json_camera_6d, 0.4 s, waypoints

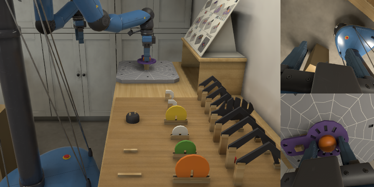R 35 -196 1473, 0 92 39, 2 39 -92, 52. L -383 -339 1713, -1 92 39, 39 36 -85, 94. Base. Camera 470, 1 -92 -38
{"right": {"position": [0.035, -0.196, 1.473], "rotation": [1.000, -0.010, 0.014, 0.017, 0.385, -0.923], "gripper": 0.052}, "left": {"position": [-0.383, -0.339, 1.713], "rotation": [0.922, -0.146, 0.358, 0.387, 0.360, -0.849], "gripper": 0.094}, "base": [0.000, 0.000, 0.000]}

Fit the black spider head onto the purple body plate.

{"right": {"position": [0.035, -0.225, 1.456], "rotation": [1.000, -0.009, 0.015, 0.017, 0.386, -0.922], "gripper": 0.052}, "left": {"position": [-0.383, -0.339, 1.713], "rotation": [0.922, -0.146, 0.358, 0.387, 0.360, -0.849], "gripper": 0.094}, "base": [0.000, 0.000, 0.000]}
